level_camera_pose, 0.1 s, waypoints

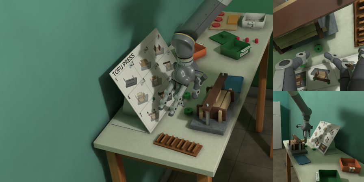R 100 937 1305, 0 100 0, -77 0 -64, 46, tips 0 -41 176, 30 123 158, 0 28 177, -30 123 158. Base. Camera 1015, -7 55 83, 99 12 0
R525734576500600500423500436046t500500500i500500500m500500500r500500500 B500500500

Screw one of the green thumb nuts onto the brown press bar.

R525740576500600500424500435052t500502500i500501499m500508502r500501498 B501500500
